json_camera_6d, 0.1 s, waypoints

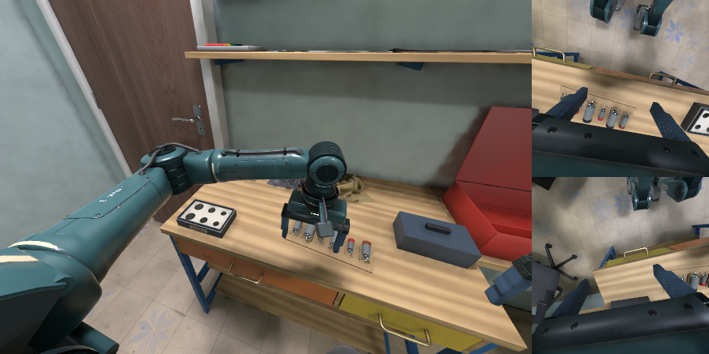R 411 194 272, 0 83 56, -94 -19 28, 110. L 104 147 446, 0 83 56, -94 -19 28, 110. Base. Head 20 34. Camera 1311, 0 -82 -57
{"right": {"position": [0.411, 0.194, 0.272], "rotation": [-0.343, 0.530, -0.775, -0.939, -0.194, 0.283], "gripper": 0.110}, "left": {"position": [0.104, 0.147, 0.446], "rotation": [-0.343, 0.531, -0.775, -0.939, -0.194, 0.284], "gripper": 0.110}, "base": [0.000, 0.000, 0.000], "head": [0.351, 0.601]}

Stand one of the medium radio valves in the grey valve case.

{"right": {"position": [0.410, 0.193, 0.271], "rotation": [-0.343, 0.532, -0.774, -0.939, -0.193, 0.284], "gripper": 0.110}, "left": {"position": [0.103, 0.147, 0.445], "rotation": [-0.344, 0.532, -0.774, -0.939, -0.193, 0.284], "gripper": 0.110}, "base": [0.021, -0.007, 0.015], "head": [0.346, 0.602]}
